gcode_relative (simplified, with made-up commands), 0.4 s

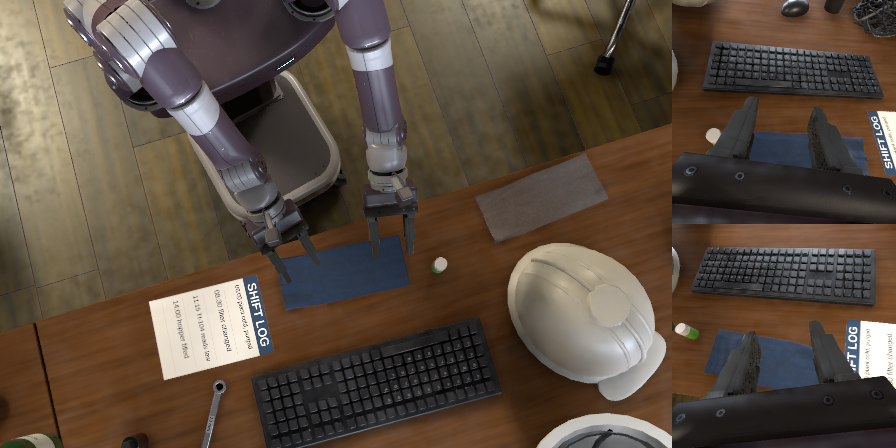R 537 -111 214, 74 2 -67, 2 -100 0, 52. L 593 56 215, 75 -33 -57, -41 -91 0, 52. Camera 724 -134 1418, -18 10 -98, 50 87 -1

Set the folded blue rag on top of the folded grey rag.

T1 G91 G1 X0.2 Y0.3 Z-37.5
T2 G91 G1 X-0.1 Y-0.4 Z-37.9
